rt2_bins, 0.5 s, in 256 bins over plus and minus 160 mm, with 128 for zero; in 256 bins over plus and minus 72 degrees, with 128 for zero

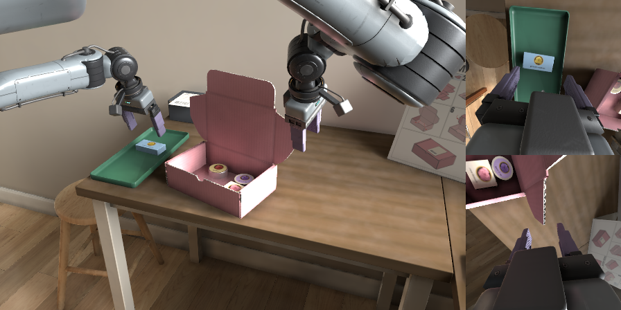R 551 -189 892, 35 9 -93, 94 -4 34, 54. L 506 278 810, 30 3 -95, 12 -99 1, 93. Base. Camera -210 -527 1289, 72 51 -48, 57 -82 -1

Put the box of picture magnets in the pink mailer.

0 128 128 128 128 128 128 107 130 135 127 128 127 129 4 128 128 128
